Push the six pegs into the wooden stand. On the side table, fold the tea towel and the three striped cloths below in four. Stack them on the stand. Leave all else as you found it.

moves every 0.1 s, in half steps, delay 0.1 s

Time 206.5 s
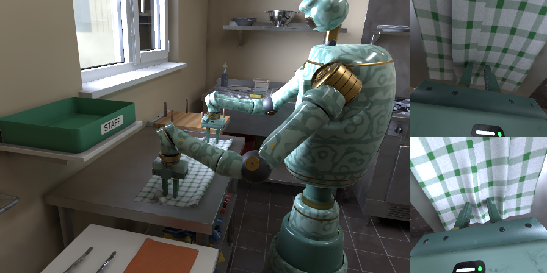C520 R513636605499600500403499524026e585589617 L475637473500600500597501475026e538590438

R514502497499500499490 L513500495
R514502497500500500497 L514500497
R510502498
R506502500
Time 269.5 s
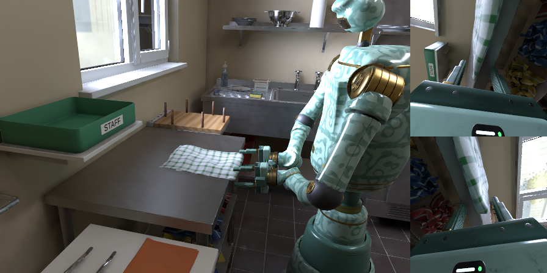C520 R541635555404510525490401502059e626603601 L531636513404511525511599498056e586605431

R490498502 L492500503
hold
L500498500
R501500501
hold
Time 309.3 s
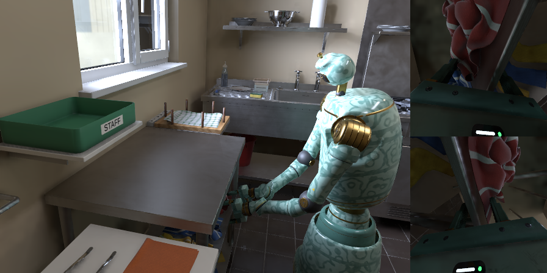C520 R536722610410537523464407508047e642661619 L524720570410537523536593491092e611661510

R501502499499500499497
hold
R501504501499500499497
hold
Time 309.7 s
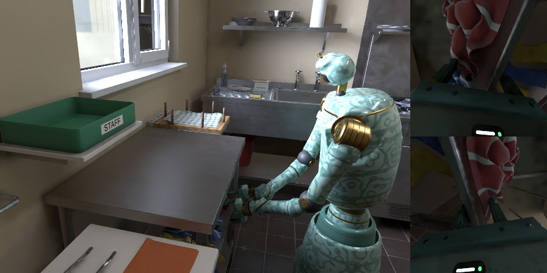C520 R536721610410536523465407509043e642661619 L524720570410537523536593491092e611661510

R503504500500500500497
hold
R503506500500500497497
hold
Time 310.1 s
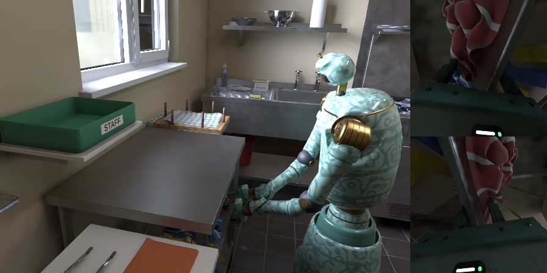C520 R536721610409535523466407508041e642661619 L524720570410537523536593491092e611661510

hold
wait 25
R510508498
R517508497
R524508495
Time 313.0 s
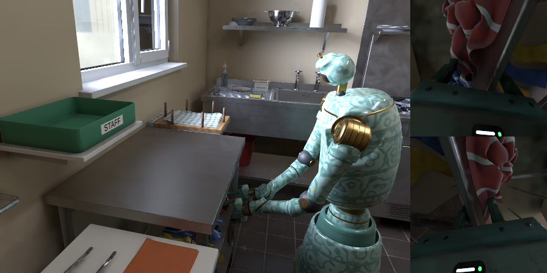C520 R537721610410536524465407508040e642661619 L524720570410537523536593491092e611661510

R530508492
R532508492
R532508492
R531508494
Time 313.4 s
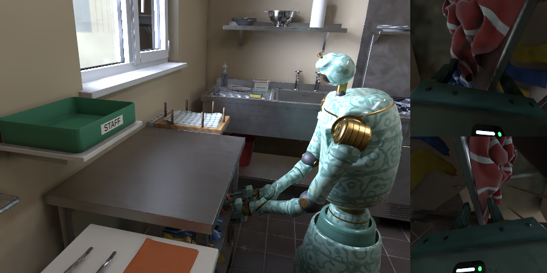C520 R542721608410536523465407508040e648663619 L524720570410537523536593491092e611661510

R531508494
R530508495
R527508495
R521508495
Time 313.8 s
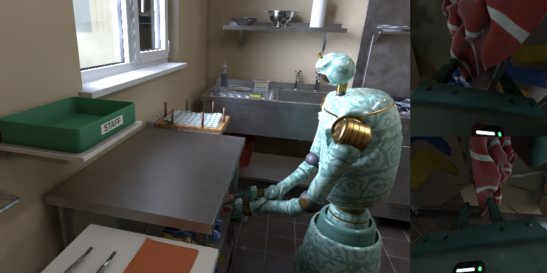C520 R548721607410536523465407508040e653664619 L524720570410537523536593491092e611661510

R517508497
R511508497
hold
hold
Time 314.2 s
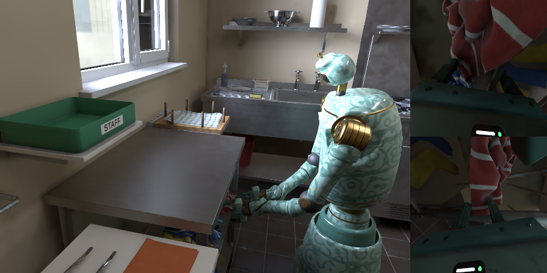C520 R551721606410536523465407508039e656664619 L524720570410537523536593491092e611661510

R499502501499500499497
hold
R499500501499500499490
R497500500500500500490
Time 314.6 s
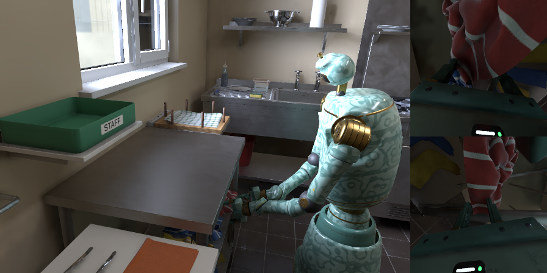C520 R551722606410537523464407509025e656664619 L524720570410537523536593491092e611661510

R497500500500500500490
R500500500500500500490
R500498500500500500492
R500498500500500500492
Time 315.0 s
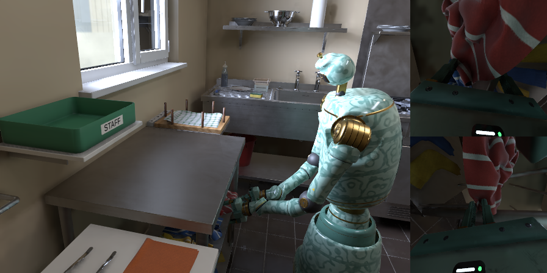C520 R551722606410537523464407509005e656664619 L524720570410537523536593491092e611661510

R500500500500500500495
hold
hold
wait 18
R507492501
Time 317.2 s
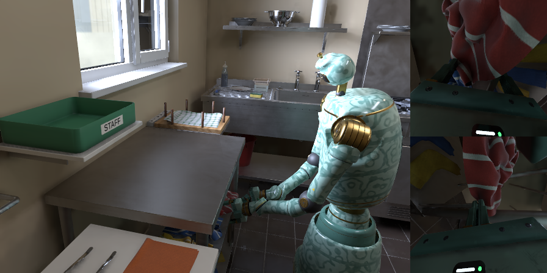C520 R551722606410537523464407509002e656664619 L524720570410537523536593491092e611661510

R514486503
R521482507
R524480512
R524482518
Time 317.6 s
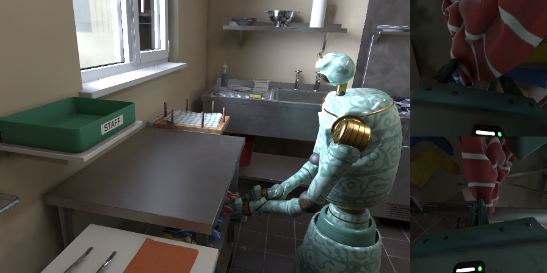C520 R553720607410537523464407509002e660664621 L524720570410537523536593491092e611661510

R523486525
R520490528
R519492529
R518494531
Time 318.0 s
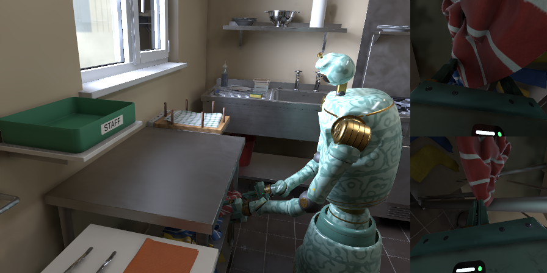C520 R558717612410537523464407509002e667664625 L524720570410537523536593491092e611661510

R516496532
R518496534
R516496532
R513498529
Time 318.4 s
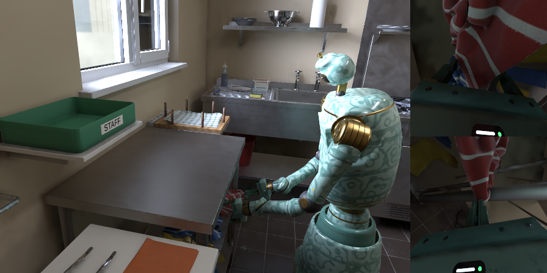C520 R562716619410537523464407509002e672663631 L524720570410537523536593491092e611661510

R510500527
R508498521
R506498514
R503500508
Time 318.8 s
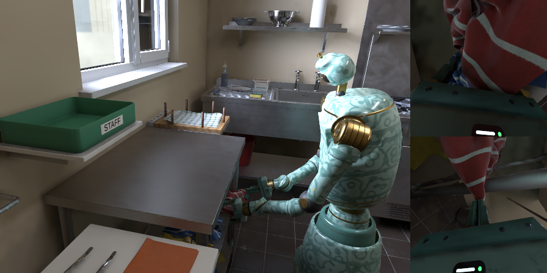C520 R565716624410537523464407509002e674662634 L524720570410537523536593491092e611661510

hold
hold
R501498499
hold
